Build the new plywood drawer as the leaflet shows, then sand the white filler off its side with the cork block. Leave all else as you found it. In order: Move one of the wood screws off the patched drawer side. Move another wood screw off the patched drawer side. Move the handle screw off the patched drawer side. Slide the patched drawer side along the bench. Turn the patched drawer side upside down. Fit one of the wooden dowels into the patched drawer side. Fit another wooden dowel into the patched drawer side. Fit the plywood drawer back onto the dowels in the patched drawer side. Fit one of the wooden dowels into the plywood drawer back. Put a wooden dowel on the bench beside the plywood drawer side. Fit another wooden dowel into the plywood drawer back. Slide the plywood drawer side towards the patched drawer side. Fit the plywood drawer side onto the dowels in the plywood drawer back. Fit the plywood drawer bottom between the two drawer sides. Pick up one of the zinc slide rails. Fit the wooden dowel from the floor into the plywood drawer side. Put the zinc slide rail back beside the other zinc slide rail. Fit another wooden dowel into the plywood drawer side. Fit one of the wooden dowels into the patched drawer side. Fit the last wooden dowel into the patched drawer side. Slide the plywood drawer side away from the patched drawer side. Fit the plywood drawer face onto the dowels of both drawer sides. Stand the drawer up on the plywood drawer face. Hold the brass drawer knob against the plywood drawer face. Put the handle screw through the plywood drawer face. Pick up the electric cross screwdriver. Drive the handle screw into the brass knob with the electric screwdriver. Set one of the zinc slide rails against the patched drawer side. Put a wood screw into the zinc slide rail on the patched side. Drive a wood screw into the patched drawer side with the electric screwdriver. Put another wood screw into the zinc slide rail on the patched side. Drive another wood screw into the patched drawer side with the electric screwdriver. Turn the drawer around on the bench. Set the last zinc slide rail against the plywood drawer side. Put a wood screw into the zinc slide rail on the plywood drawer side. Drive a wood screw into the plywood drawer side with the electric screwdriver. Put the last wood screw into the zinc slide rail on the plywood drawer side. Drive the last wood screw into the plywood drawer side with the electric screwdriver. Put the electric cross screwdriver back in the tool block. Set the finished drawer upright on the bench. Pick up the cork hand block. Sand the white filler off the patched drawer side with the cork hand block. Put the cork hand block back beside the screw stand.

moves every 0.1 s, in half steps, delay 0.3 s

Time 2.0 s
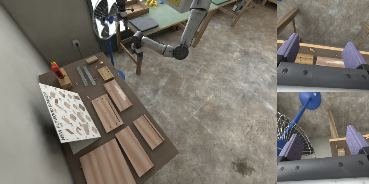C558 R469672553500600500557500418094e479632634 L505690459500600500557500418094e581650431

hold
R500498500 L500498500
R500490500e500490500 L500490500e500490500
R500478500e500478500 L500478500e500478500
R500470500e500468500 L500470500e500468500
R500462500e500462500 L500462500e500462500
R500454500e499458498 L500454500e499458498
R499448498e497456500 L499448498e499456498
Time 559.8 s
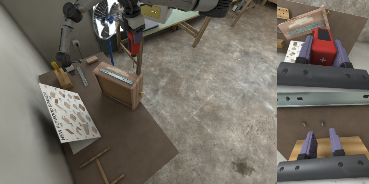C558 R368718429500600501566500424030e388622490 L500586374514599509557499418042e573550383

R500536497
R500542497499502498500
R499538498
R498530501
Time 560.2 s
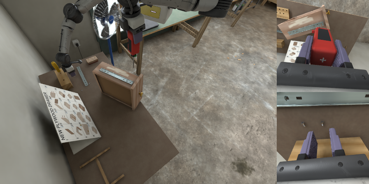C558 R368720428500600501566501425030e388623490 L500586374514599509557499418042e573550383

R500522500
R500512500
hold
R500502500
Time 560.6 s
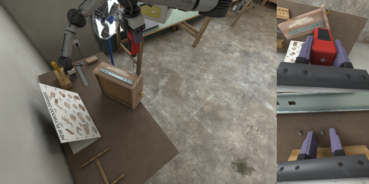C558 R368728428501600500565500424030e393629486 L500586374514599509557499418042e573550383

R500502500500500500496
hold
hold
hold
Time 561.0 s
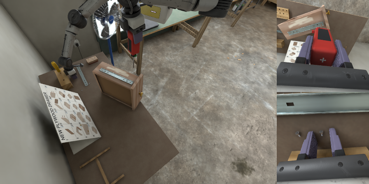C558 R368729428500600500565500424030e394630486 L500586374514599509557499418042e573550383

R500502500500500500496
hold
R501500502502500499496
hold
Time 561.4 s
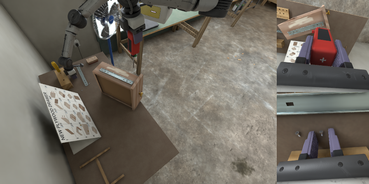C558 R367729428500600499565500424022e394630486 L500586374514599509557499418042e573550383

R500500500502500499496
hold
R500502500499500498497
hold
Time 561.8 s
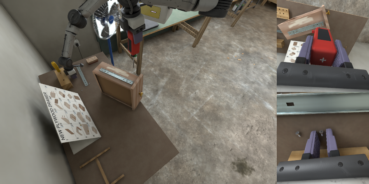C558 R367729428500600500565500424014e394630486 L500586374514599509557499418042e573550383

R500502500500500500497
hold
R501500502502500499497
hold
